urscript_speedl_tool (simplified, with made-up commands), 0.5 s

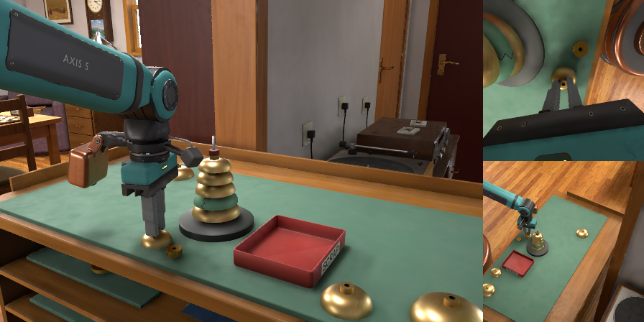R -151 302 638, 0 100 0, -26 0 -97, 15. Camera 341, 0 28 96, 100 1 0

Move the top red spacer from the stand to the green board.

speedl(in_tool([0.000, -0.001, -0.001, 0.00, 0.00, 0.00]), a=5)
rq_move(181)
